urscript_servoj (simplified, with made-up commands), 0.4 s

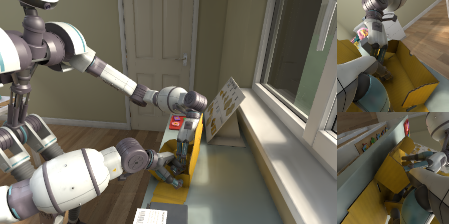R joints 59 42 -47 106 54 -41 -62, 763 -104 823, 73 0 -68, -1 100 -1, 0, tips 22 43 132, 28 67 135, 9 56 78. L joints 70 29 -43 87 78 -80 -54, 731 65 819, 2 -2 -100, 1 100 -2, 119, tips 19 11 152, 30 -124 156, 6 -133 153. Torso joints 449. Base. Camera 858 -682 1346, -24 89 -39, 96 27 1
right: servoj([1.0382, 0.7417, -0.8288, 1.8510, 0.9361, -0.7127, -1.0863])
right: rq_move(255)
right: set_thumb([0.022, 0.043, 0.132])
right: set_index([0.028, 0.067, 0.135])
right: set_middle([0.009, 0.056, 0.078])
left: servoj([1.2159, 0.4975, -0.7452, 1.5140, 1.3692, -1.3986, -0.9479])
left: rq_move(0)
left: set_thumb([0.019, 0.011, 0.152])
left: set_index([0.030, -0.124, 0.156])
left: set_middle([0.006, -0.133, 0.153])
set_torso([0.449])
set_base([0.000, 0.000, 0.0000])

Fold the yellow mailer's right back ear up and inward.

right: servoj([1.0436, 0.7358, -0.8332, 1.8347, 0.9449, -0.7103, -1.0971])
right: rq_move(209)
right: set_thumb([0.024, 0.027, 0.135])
right: set_index([0.025, 0.086, 0.135])
right: set_middle([0.009, 0.055, 0.092])
left: servoj([1.2111, 0.4882, -0.7579, 1.4793, 1.3573, -1.3940, -0.9607])
left: rq_move(31)
left: set_thumb([0.021, 0.006, 0.153])
left: set_index([0.030, -0.125, 0.155])
left: set_middle([0.005, -0.129, 0.155])
set_torso([0.448])
